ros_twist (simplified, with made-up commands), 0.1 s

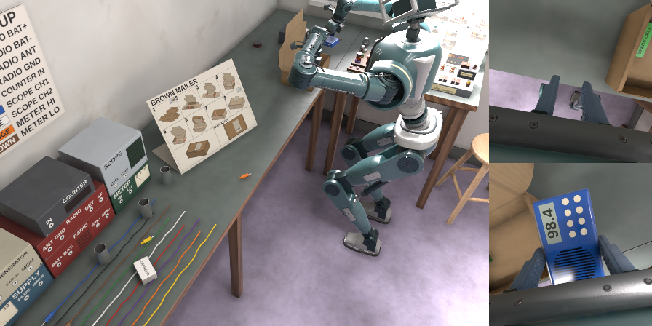R 439 -313 129, 31 -5 -95, -19 -98 -1, 76. L 403 81 138, 18 -1 -98, 1 -100 1, 33. Base. Camera -88 1557 1083, 34 -64 -69, -88 -47 0

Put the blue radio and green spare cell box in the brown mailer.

right_twist: {linear: {x: 0.018, y: 0.242, z: -0.028}, angular: {x: -0.13, y: -0.10, z: 0.59}}
right_gripper: {position: 0.066}
left_twist: {linear: {x: -0.087, y: 0.170, z: 0.030}, angular: {x: 0.00, y: 0.00, z: 0.00}}
left_gripper: {position: 0.033}
cmd_vel: {linear: {x: 0.000, y: 0.000}, angular: {z: 0.00}}
